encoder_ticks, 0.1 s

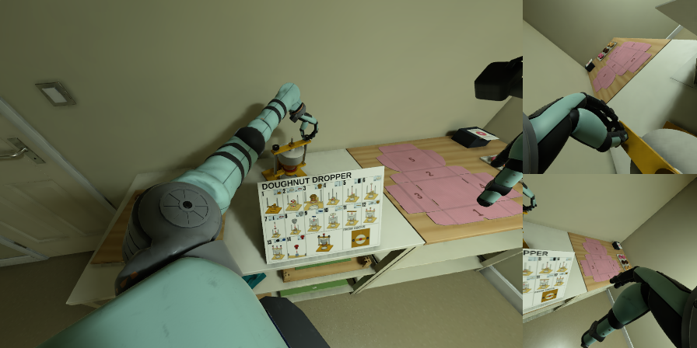R joints 137 46 -92 107 -110 92 -118, 406 10 482, 0 0 -100, 100 0 0, 81, tips 13 -10 103, 18 89 104, 3 90 105. L joints 62 49 -5 33 90 -90 -21, 625 478 244, 0 0 -100, -90 45 0, 21, tips 19 -22 104, 20 -54 104, 3 -57 105. Torso joints 320. Base. Head 52 41. Camera 73 67 655, 42 59 -69, 79 -61 -4
3607,2566,1006,3266,799,3092,710,81,13,-10,103,18,89,104,3,90,105,2752,2605,1995,2420,3073,1019,1805,21,19,-22,104,20,-54,104,3,-57,105,320,0,0,2048,2641,2520

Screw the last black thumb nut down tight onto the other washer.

3608,2566,1006,3266,799,3092,711,81,13,-10,103,18,89,104,3,90,105,2756,2605,1995,2412,3072,1020,1800,26,16,-18,104,19,-58,104,3,-62,105,320,0,0,2048,2641,2519
